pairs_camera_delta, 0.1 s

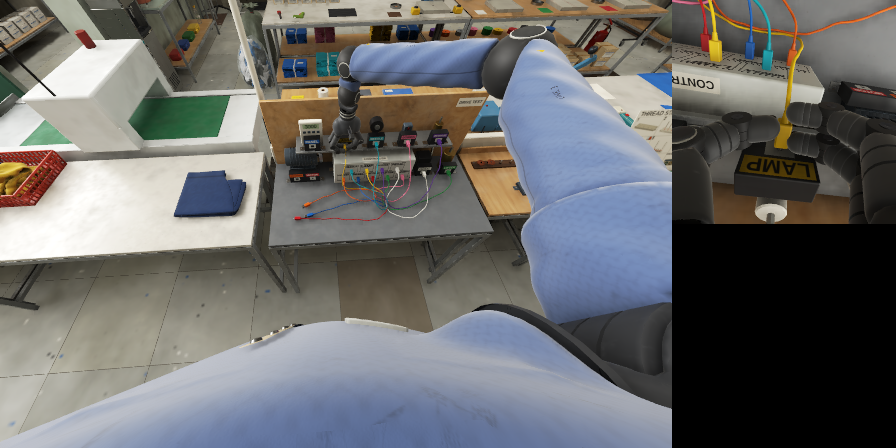R 41 -334 1006, -1 42 91, -99 15 -8, 5, tips 0 -15 158, 15 11 160, -15 14 160. Base. Camera 884, 0 -52 -85

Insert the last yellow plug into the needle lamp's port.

position x=+0 y=-8 z=+4 rotation rx=+0.1 ry=+0.0 rz=+0.0 grip=-5 thumb thumb_x=+0 thumb_y=+21 thumb_z=-14 index index_x=+0 index_y=-17 index_z=-10 middle middle_x=+0 middle_y=-19 middle_z=-11 | base forward=+0 left=+0 turn_left=+0.0
